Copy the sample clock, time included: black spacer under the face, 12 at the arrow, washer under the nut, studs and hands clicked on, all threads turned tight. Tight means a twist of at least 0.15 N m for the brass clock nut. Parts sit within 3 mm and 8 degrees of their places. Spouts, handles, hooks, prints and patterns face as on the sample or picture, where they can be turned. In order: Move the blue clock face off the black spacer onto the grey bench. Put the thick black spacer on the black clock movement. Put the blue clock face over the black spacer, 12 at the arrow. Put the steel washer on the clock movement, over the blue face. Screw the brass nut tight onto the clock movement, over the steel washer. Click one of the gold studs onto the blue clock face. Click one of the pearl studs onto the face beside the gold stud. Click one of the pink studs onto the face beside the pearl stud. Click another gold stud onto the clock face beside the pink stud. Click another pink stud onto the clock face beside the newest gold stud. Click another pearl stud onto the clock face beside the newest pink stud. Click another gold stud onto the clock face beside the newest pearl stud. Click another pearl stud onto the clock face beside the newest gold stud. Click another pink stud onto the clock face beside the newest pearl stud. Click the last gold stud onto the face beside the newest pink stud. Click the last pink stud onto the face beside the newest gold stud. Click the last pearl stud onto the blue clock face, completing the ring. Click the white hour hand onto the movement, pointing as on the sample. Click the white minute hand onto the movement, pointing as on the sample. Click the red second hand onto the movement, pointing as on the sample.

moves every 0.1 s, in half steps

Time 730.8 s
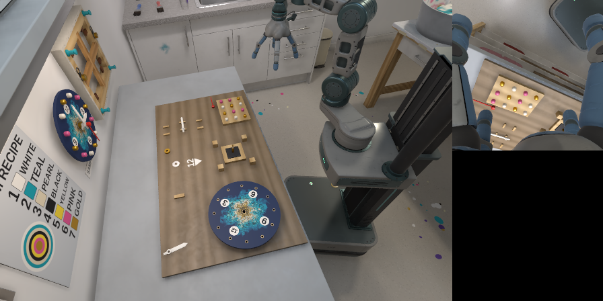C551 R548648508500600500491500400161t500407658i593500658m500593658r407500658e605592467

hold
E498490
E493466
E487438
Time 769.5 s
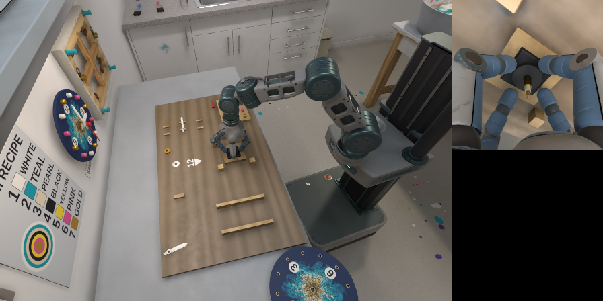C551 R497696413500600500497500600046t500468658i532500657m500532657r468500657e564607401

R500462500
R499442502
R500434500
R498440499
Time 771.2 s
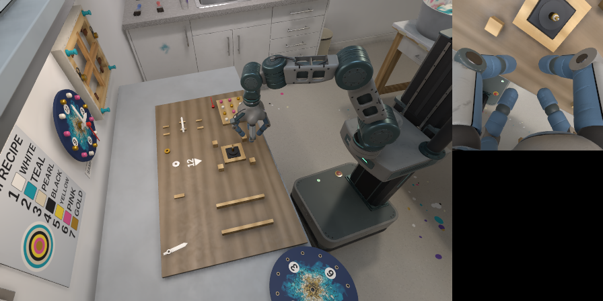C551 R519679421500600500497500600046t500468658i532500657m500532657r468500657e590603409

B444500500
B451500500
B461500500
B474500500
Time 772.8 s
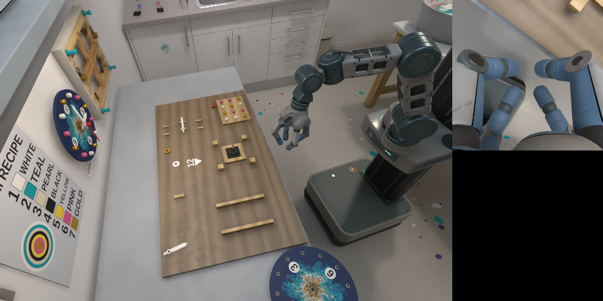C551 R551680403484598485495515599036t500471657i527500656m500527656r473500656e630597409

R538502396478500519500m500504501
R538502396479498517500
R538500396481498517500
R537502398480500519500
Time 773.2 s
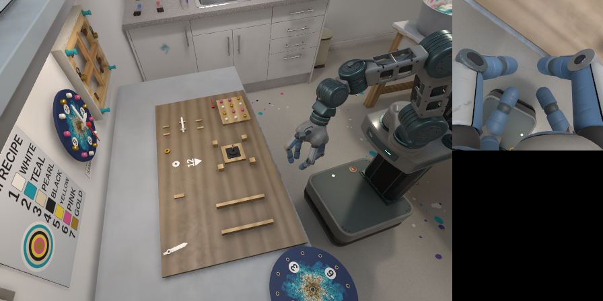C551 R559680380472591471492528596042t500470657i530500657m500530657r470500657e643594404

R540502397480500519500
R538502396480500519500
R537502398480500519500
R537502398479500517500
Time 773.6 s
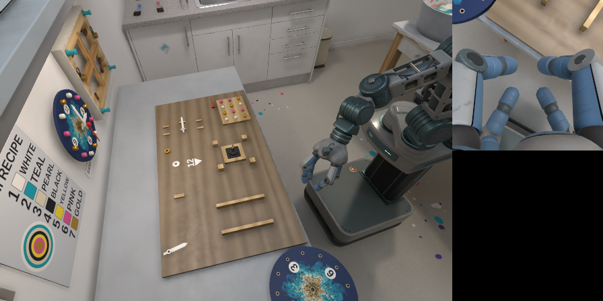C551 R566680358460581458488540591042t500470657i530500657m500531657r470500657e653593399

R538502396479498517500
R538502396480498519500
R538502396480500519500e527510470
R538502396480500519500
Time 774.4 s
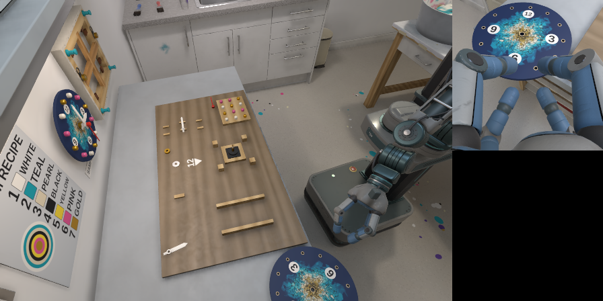C551 R580685316443555439475559577042t500470657i530500657m500531657r470500657e658598385

R495590474
R488582490
R491558495
R496530499
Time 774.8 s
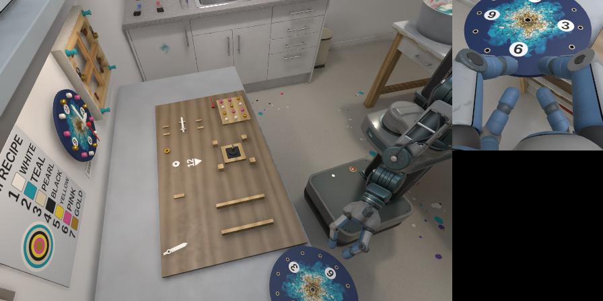C551 R579701312442553438474560576042t500470657i530500657m500531657r470500657e647606377

hold
hold
hold
R490510491
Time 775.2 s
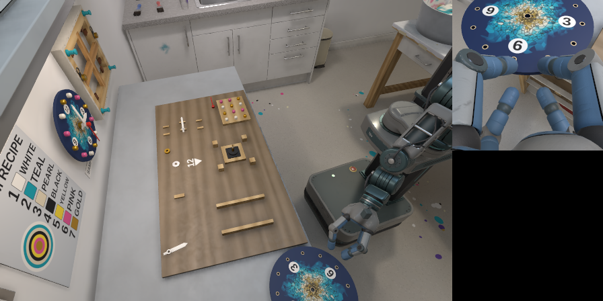C551 R579702312442553438474560576042t500470657i530500657m500531657r470500657e646607377

R483520481
R476520475
R474510474
R472504473
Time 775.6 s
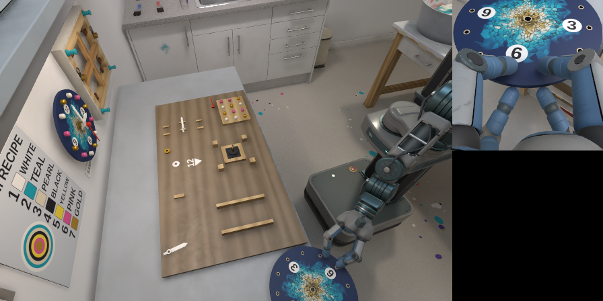C551 R574706306442553438474560576042t500470657i530500657m500531657r470500657e642611373

R474502474
R486500484
hold
hold
hold
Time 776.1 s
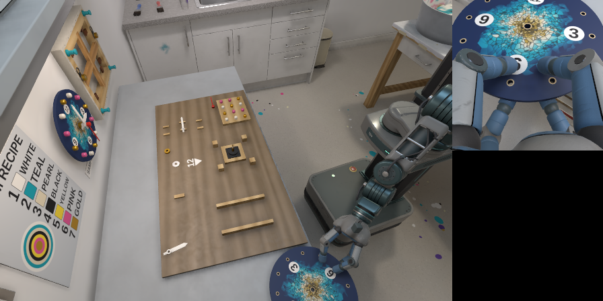C551 R571706303442553438474560576042t500470657i530500657m500531657r470500658e641613371

Rt500504500i496500500m500495500
hold
Rt500504500i496500500m500499500
Rt500504500i496500500m500501500
Rt500504500i496500500
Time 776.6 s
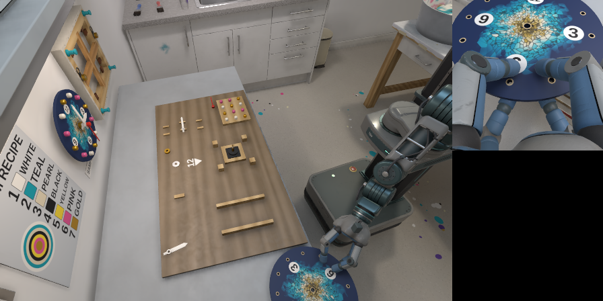C551 R571706304442553438474560576036t500475657i526500657m500529658r470500658e641613371

Rt500504500i496500500
Rt500504500i496500500
Rt500504500i496500500
Rt500504500i496500500
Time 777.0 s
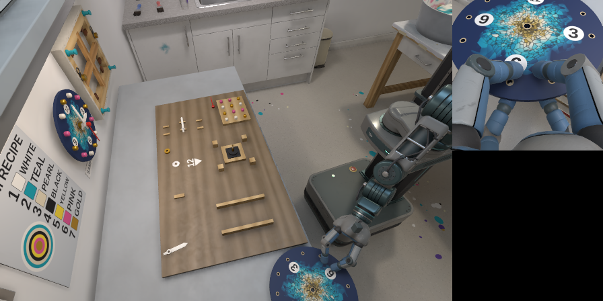C551 R571706304442553438474560576031t500480657i521500657m500530658r470500658e641613371

Rt500505500i496500500
Rt500505500i496500500
Rt500505500i496500500
Rt500499500i495500500
Ri495500500
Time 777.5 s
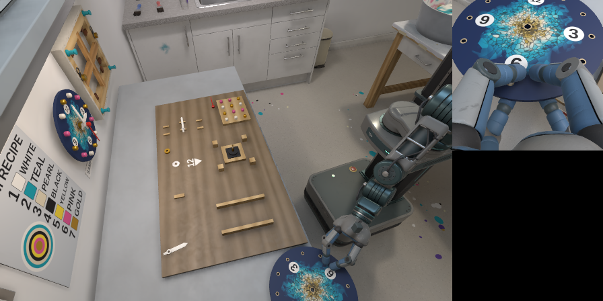C551 R571706304442553438474560576028t500484658i515500658m500531658r469500658e641613371

Rt500501499i500500499m500498499r501500500
Rt500515493i482500489m500479491r520500491
Rt500526484i465500474m500461477r538500478
Rt500533476i455500460m500451464r548500465
Ri457500462m500453466r546500467
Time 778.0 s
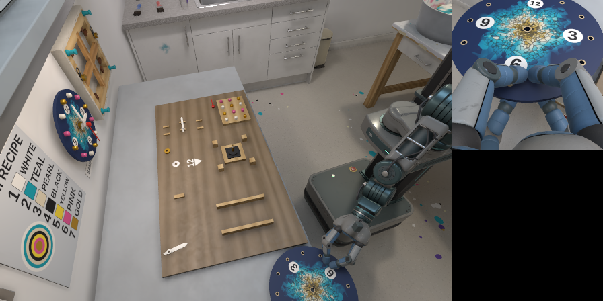C551 R571704303441551437473561574020t500487656i513500656m500526656r474500656e641613371

R502510501t500531478m500456468r543500469
Rt500530478i457500462r541500470
hold
hold
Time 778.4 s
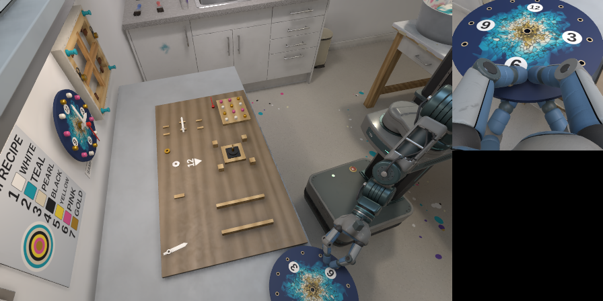C551 R571704303440548436472562573018t500487656i513500656m500524656r475500656e640614371

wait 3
R502510501508500492500
R502504501502500499500
R502496501494498507500
R502490501488498511500
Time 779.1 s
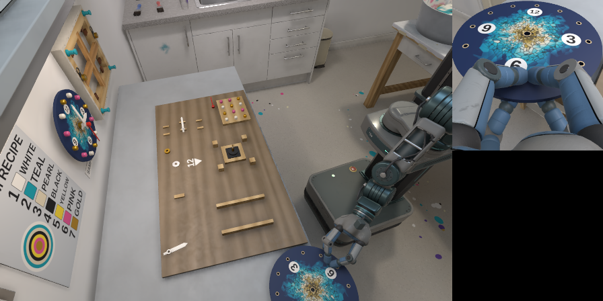C551 R571704303439545435470563572016t500489655i512500656m500524656r476500655e639615371

R501486502484500514500
R502484501481500517500t500526481i461499465m501458468r541499470e480528505
R502482501480498519500i461499465m501459469r539499471
R502476501479498521500i462499465m501461470r538499472
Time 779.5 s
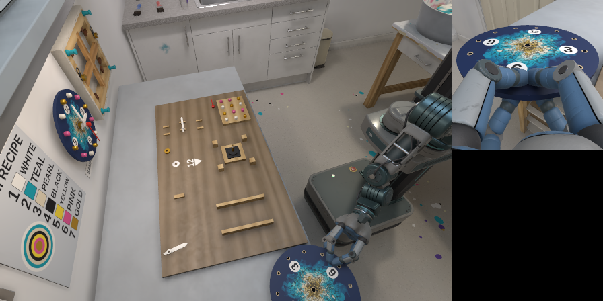C551 R571700303434524429460569561011t500491654i509500655m500521654r479500654e635621372

R498468501478500521500i462499465m502462471r537499473
R497458503481500517500t501526481i461499464m502463472r536499474
R499448504484500514500t501526481i461499464m502463473r535498475
R499440502488500511500i461498464m502464474r535498476
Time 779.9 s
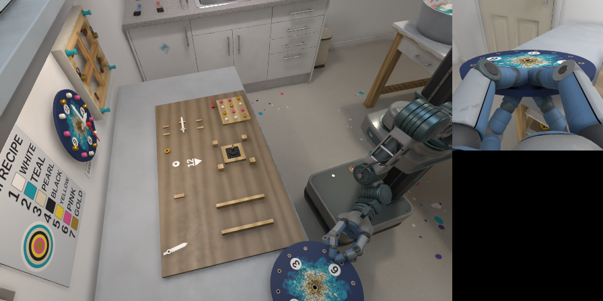C551 R571691304432506427451570552010t500490654i510500655m500519653r480500653e631627375

R498440501492500508500t501527480i461498463m502464474r534498476
R490450520495502505500t501527480i461498463m502464474r534498476
R481464545495504503500t501527480i460498463m502464474r534498476
R470480568497506503500t501527480i460498463m502464475r534498477
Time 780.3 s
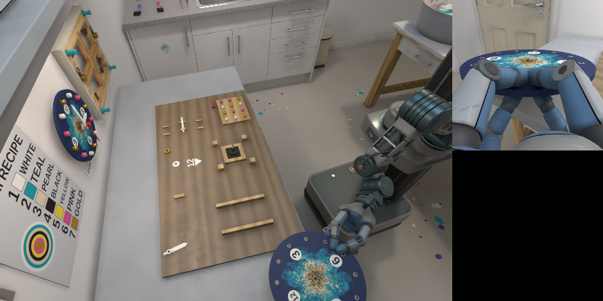C551 R569681308431502428450571550010t500490654i510500655m500519653r480500653e633622379

R463492585497506503500t501527480i460498463m503465475r534498477
R459500594498506501500t501527480i460498463m503465475r534498477
R458500596498508501500t501527479i460498462m503465475r534497477e492522566
R461500595498508501500t501527479i460498462m503465475r534497477
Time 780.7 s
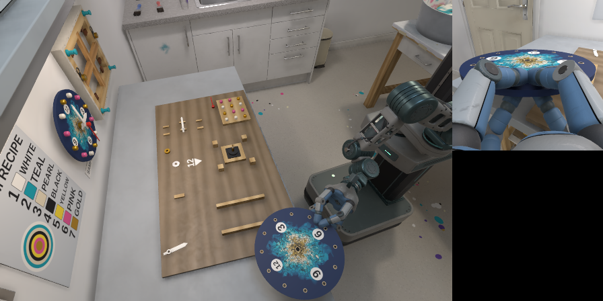C551 R561681327427501432453571552010t500490654i510500655m500520653r480500653e630624393

R463500594497508503500t501527479i460498462m503465475r533497477e500520560
R461500595499508502500t501527479i460498461m503465475r533497477e500518560
R461500595499508502500t501527480i460497462m503465476r533497478e494518559
R458500596498508501500t501527479i460497461m503465476r533497478e490518557
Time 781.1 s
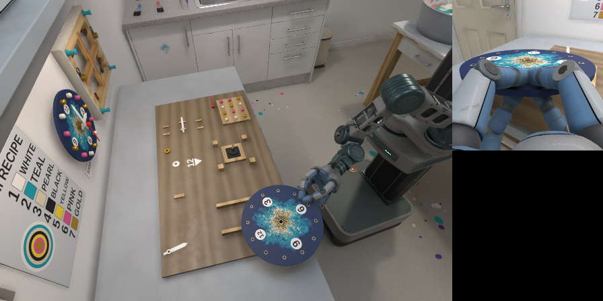C551 R553681347423501436455570555010t500490654i510500655m500520653r480500653e630627405

R458502596498508501500t501527479i460497461m503466476r533497478e486518556
R461500595497508503500t501528479i460497461m504466476r533497478e489516553
R461500595499508504500t501528479i460497461m504466476r533497478
R461500595499508502500t501528479i460497461m504466477r532496479
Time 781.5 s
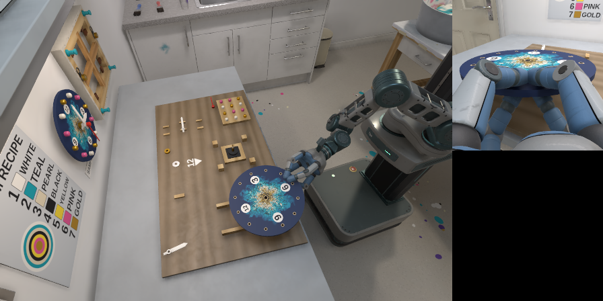C551 R545681365420500440458571557010t500490654i510500655m500520653r480500653e628630417

R460500597498508501500t501528479i460497461m504466477r532496479
R460500597498508501500t501528479i459497461m504466477r532496479
R460500597499508502500t501528478i459497460m504466477r532496479
R461500595499508502500t501528478i459497460m504466477r532496479e492514543
